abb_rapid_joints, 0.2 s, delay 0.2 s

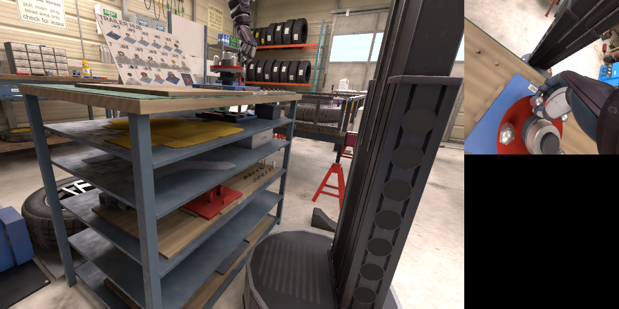R joints 78 45 -119 102 88 -59 -103, 384 -185 984, 35 -14 -93, -87 32 -38, 14, tips 11 26 104, 20 53 105, 5 52 104, -8 34 52, -17 33 47. Torso joints 893. Base. Camera 131 707 891, 28 -91 -30, -95 -31 5
MoveAbsJ [77.8,44.6,-118.9,102.4,87.8,-58.6,-102.6], vmax, fine, tool0;
g_MoveTo 14.2;
Set_thumb [11.5,25.9,104.0];
Set_index [20.3,53.5,104.6];
Set_middle [4.5,51.9,104.4];
Set_ring [-8.2,33.5,51.6];
Set_little [-17.2,33.0,46.8];
Set_torso [892.8];
Set_base [0.0,0.0,0.0];

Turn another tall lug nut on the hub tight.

MoveAbsJ [75.2,47.7,-115.4,102.7,86.2,-52.8,-75.0], vmax, fine, tool0;
g_MoveTo 19.7;
Set_thumb [12.1,22.6,104.1];
Set_index [20.4,57.9,104.7];
Set_middle [4.6,55.0,104.4];
Set_ring [-8.2,33.5,52.4];
Set_little [-17.2,33.0,47.6];
